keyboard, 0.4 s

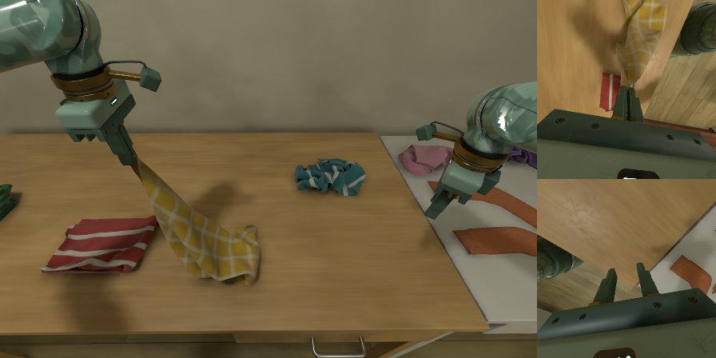R 341 377 300, 0 100 0, 65 0 76, 36. L -255 272 329, 0 100 0, 1 0 -100, 2. Base. Head 0 45. Camera 1408, 0 71 71, 100 0 0

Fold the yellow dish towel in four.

-
